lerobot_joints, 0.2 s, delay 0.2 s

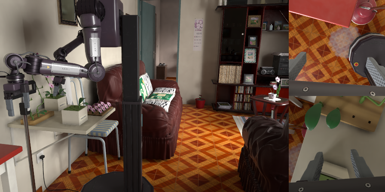R joints 64 42 -103 103 -49 -36 126, 431 -129 196, 27 7 -96, 24 -97 0, 49. L joints -5 -3 37 110 3 -104 -40, 342 439 254, 0 0 -100, 0 -100 0, 110. Torso joints 913. Base. Camera -240 1373 542, 4 -97 -23, -100 -4 0
{"right_j1.pos": 63.7, "right_j2.pos": 41.6, "right_j3.pos": -102.6, "right_j4.pos": 102.7, "right_j5.pos": -49.5, "right_j6.pos": -35.7, "right_j7.pos": 126.0, "right_grip.pos": 45, "left_j1.pos": -4.9, "left_j2.pos": -2.9, "left_j3.pos": 37.3, "left_j4.pos": 110.1, "left_j5.pos": 2.9, "left_j6.pos": -104.4, "left_j7.pos": -40.2, "left_grip.pos": 100, "t1.pos": 913.4, "forward.pos": 0.0, "left.pos": 0.0, "turn_left.pos": 0.0}

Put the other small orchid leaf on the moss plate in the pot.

{"right_j1.pos": 58.0, "right_j2.pos": 24.8, "right_j3.pos": -95.5, "right_j4.pos": 77.4, "right_j5.pos": -54.3, "right_j6.pos": -36.1, "right_j7.pos": 142.9, "right_grip.pos": 45, "left_j1.pos": -5.0, "left_j2.pos": -3.0, "left_j3.pos": 37.4, "left_j4.pos": 110.2, "left_j5.pos": 2.9, "left_j6.pos": -104.4, "left_j7.pos": -40.3, "left_grip.pos": 100, "t1.pos": 913.3, "forward.pos": 0.0, "left.pos": 0.0, "turn_left.pos": 0.0}
